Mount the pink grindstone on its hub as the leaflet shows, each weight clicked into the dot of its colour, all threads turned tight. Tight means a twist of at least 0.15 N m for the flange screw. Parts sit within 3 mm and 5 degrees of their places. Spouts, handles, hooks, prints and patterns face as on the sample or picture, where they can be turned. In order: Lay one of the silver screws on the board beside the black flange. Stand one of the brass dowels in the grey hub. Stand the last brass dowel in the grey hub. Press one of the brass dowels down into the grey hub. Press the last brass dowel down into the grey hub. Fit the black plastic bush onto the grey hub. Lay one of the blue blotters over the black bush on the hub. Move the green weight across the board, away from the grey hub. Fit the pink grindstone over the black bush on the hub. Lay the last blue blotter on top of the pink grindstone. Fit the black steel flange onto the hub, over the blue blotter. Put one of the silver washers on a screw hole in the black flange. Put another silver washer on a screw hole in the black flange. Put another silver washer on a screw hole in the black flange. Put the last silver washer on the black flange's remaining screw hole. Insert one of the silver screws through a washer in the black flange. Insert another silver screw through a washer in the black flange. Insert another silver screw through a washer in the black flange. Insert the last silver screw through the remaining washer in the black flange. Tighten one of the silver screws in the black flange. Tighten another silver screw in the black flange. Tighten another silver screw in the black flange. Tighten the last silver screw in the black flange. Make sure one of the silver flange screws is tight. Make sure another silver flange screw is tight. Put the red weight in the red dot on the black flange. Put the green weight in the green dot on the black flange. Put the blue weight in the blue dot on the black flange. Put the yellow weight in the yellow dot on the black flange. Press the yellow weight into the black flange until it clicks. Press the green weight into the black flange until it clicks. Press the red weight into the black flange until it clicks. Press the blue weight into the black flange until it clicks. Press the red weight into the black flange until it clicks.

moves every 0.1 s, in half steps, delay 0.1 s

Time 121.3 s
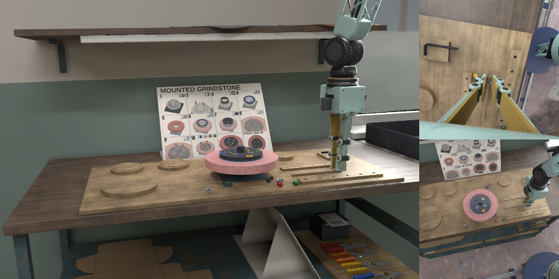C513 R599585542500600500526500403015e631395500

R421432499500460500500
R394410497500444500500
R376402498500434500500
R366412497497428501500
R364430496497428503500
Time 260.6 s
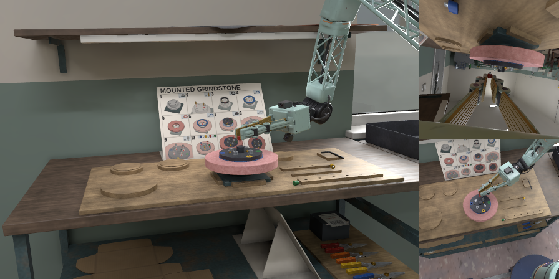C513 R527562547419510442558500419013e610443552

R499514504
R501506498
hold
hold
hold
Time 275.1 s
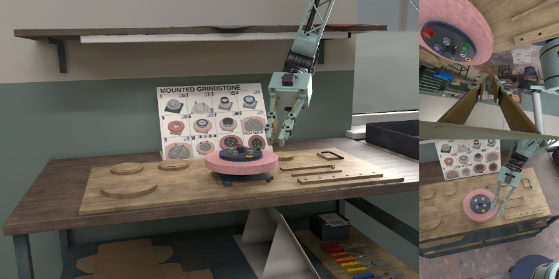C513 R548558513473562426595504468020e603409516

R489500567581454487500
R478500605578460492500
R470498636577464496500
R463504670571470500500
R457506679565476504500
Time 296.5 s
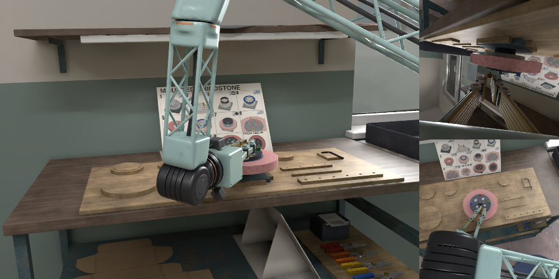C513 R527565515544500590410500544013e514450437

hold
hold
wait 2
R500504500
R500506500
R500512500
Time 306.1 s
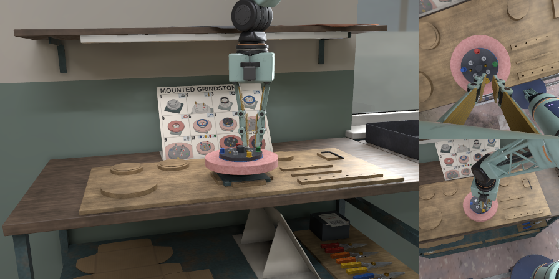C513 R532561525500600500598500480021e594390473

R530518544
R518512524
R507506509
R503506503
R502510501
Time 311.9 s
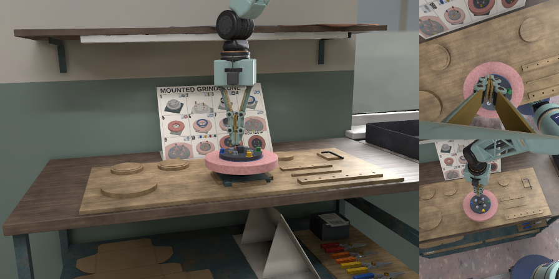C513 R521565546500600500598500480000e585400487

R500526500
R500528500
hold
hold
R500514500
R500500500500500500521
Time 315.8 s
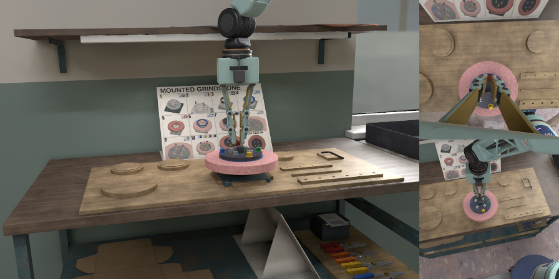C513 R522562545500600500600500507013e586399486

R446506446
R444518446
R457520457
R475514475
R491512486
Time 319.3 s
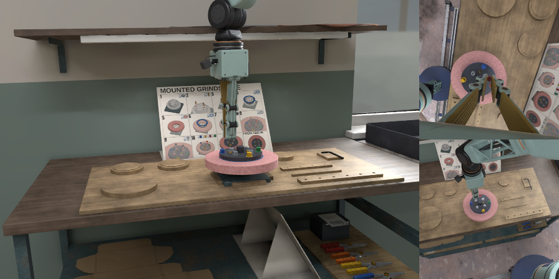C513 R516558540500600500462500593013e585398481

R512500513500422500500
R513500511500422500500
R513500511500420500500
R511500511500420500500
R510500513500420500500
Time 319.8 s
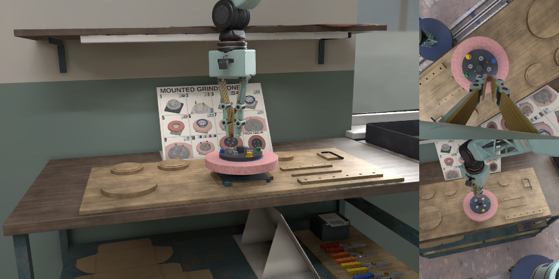C513 R519558543500600500410500543013e586398483

R510502513500424500500
R510508513500428500500
R511514511500438500500
R508520507502456501500
R503522503502474501500
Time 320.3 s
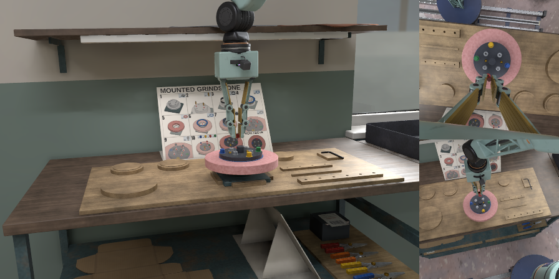C513 R522560546500600500403500476013e587398485

R500518500
R500510500500496500500
R500504500
hold
hold
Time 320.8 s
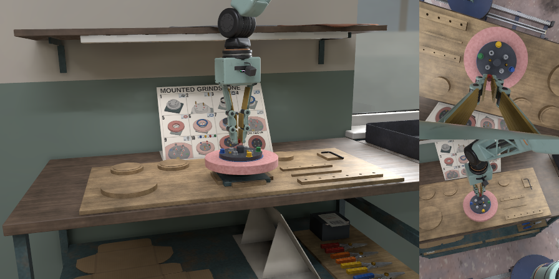C513 R522564547500600500407500463013e586399487

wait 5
R500502500
hold
hold
hold
R500502500
R500506500
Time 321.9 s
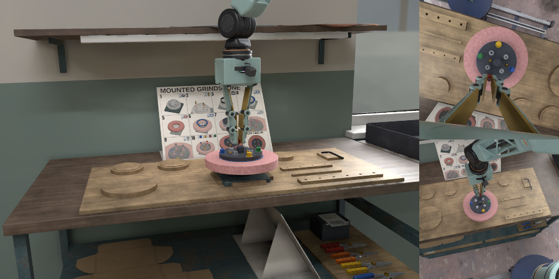C513 R522564547500600500407500464013e586400487

R498512499
R498516499
R500514500
R500510500
R500506500
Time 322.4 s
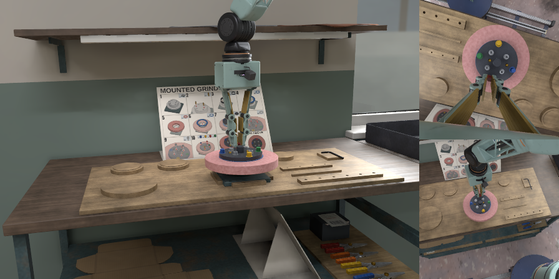C513 R522567547500600500407500464013e585401488

hold
hold
hold
R500500500500500500510
R500500500500500500507
hold
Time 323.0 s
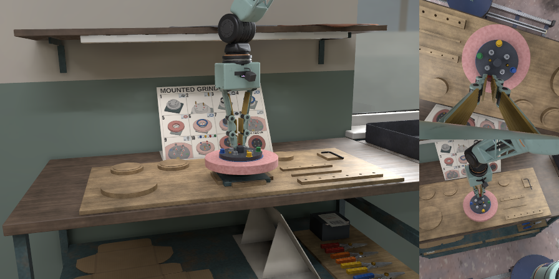C513 R522567547500600500407500464013e584401488

hold
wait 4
R500494500
R500488500
R503480499
R506478500
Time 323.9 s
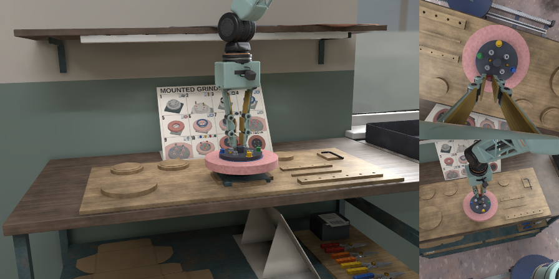C513 R522566547500600500407500464020e585400488

R509486499
R508496501500500500480
R504504500
R503504499
hold
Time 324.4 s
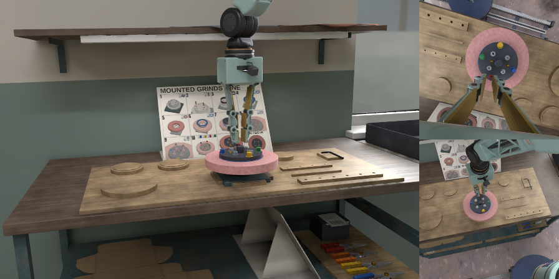C513 R524563547500600500407500464015e587399486

R502502501
R500502500
R500506500
R500510500
R501516498
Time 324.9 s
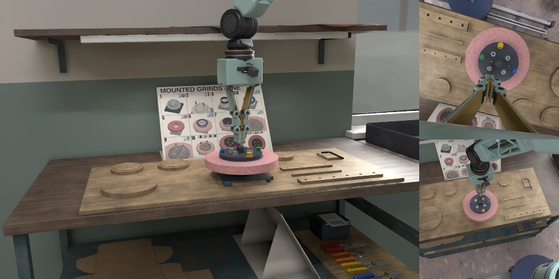C513 R524564546500600500407500464000e587399487

R501520498
R501526498
R501528498
R501530498
hold
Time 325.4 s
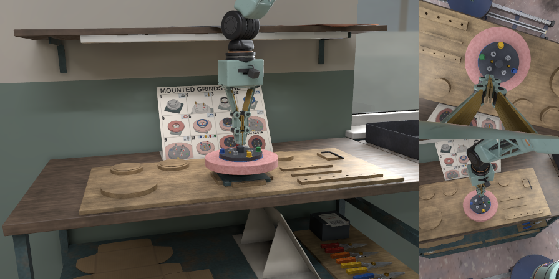C513 R524565546499600501407499464000e586399487

hold
R501516498
R501502498499500497521
R501494498
R498488499
R496484499
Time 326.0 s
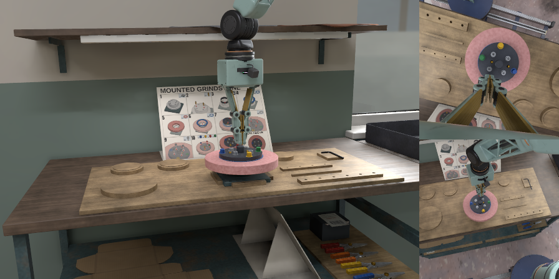C513 R524565546500600500407500464006e586399487

R494490498
R492506499
R492520499
R494522500
R498512499
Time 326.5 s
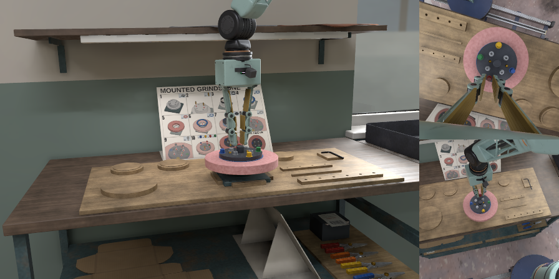C513 R523566546500600500407500464021e585400487

hold
hold
R500502500500500500479
R500502500
hold
hold
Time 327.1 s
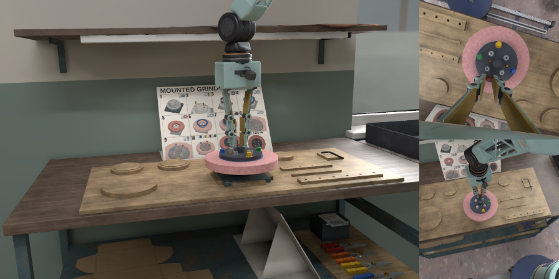C513 R522567546500600500407500464021e585401488

hold
hold
hold
hold
hold
R500498500
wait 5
R498496499
hold
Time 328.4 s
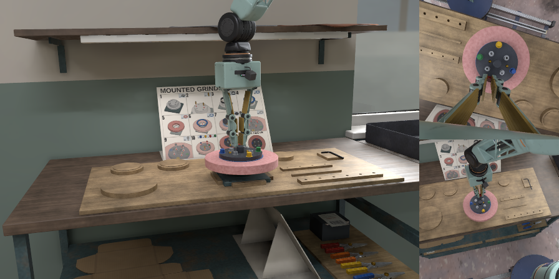C513 R523567546500600500407500464013e585400487

hold
R500496500499500502510
R500496500500500500508
hold
hold
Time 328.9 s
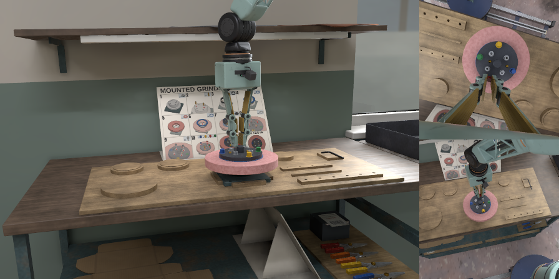C513 R522566546500600500407500464016e585400487

hold
hold
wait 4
R500502500
hold
hold
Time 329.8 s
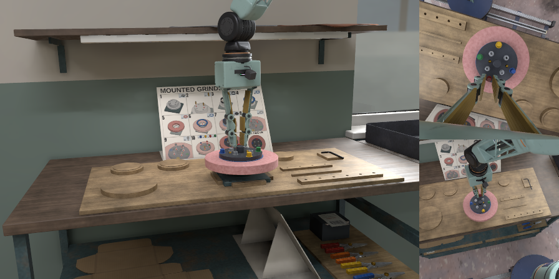C513 R523566546500600500407500464021e585400487

hold
R500494500
R501488498
R499478497500508500500
R495474496500518500500
R489478489500536500500
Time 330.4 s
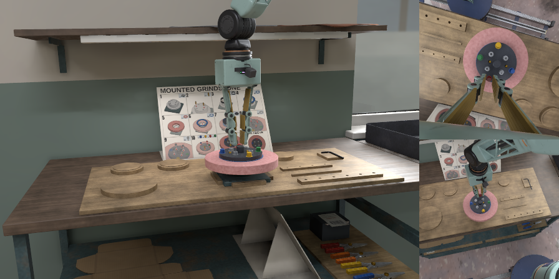C513 R523564546500600500406500466021e586399486

R484490485500554500500
R483498483500568500500
R482500480500574500500
R481500477500576500500
R481500477499576502500
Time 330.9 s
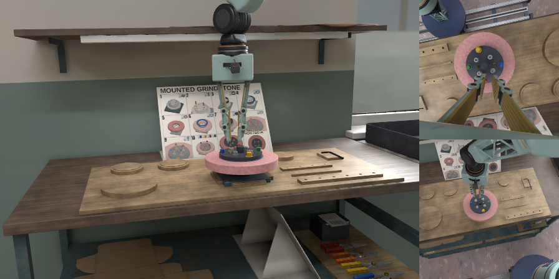C513 R519561542500600500400500509021e585398483

R482500480499578502500
R482500480500578500500
R478500479500576500500
R481500477499576502500
R484504481499574502500
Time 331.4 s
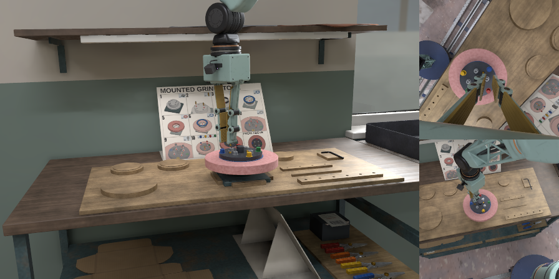C513 R514561536501600501437500578021e582398480

R484512481498566499500
R487520484498550499500
R491524490499534502500
R497520497499518502500
R498514499499506502479
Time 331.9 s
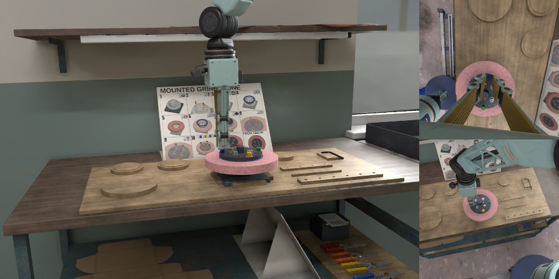C513 R510565531501600500486500599021e579400479

R500508500
hold
hold
hold
hold
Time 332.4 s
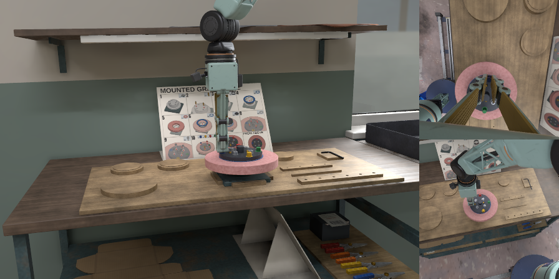C513 R510567531500600500489500599013e578401480

R500500500
R500498500
hold
hold
hold
R500498500500500500510
R500498500500500500508
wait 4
R500500500500500500540
R500500500500500500540
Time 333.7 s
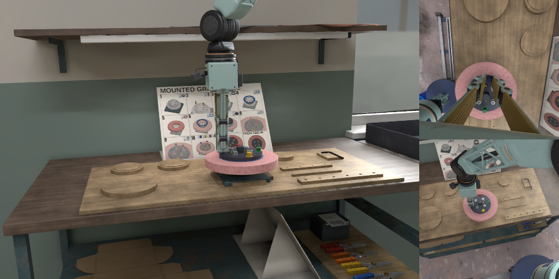C513 R510566531500600500489500599021e578400480

R500500500500500500540
R500500500500500500540
R500500500500500500534
hold
hold
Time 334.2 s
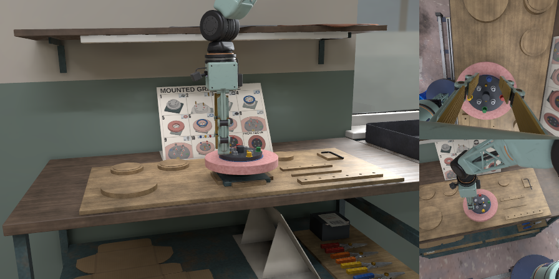C513 R510566531500600500489500599070e578400480

hold
R501496496
R503490493
R504476478
R508458462
R514438443
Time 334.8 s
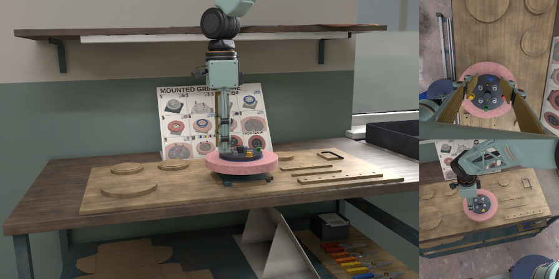C513 R510564529500600500489500599071e580399478

R516424431
R517416425
R517416425
R515424430
R514438443
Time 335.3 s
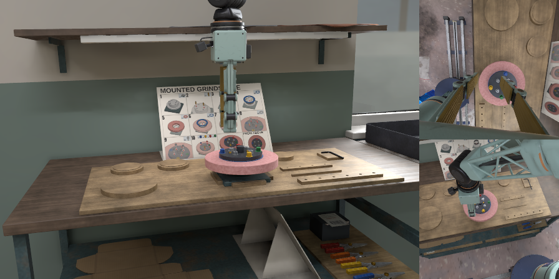C513 R515544511499600501489498599071e594387461

R509456461
R504478478
R501492492
hold
hold
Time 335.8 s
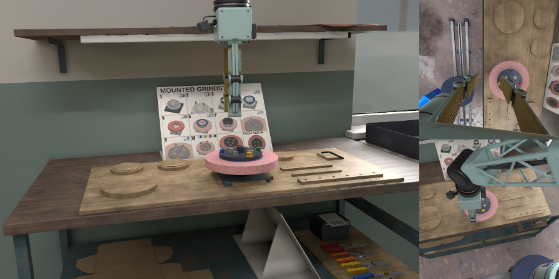C513 R517534502499600501489499599071e601382453

hold
hold
hold
hold
hold
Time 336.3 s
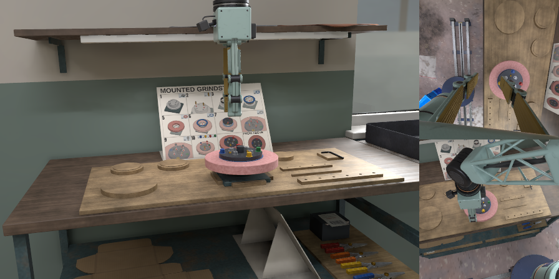C513 R517534502500600500489500599071e601382453

hold
hold
hold
hold
hold
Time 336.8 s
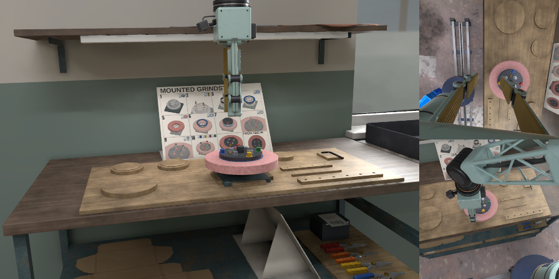C513 R517534502500600500489500599071e601382454

done
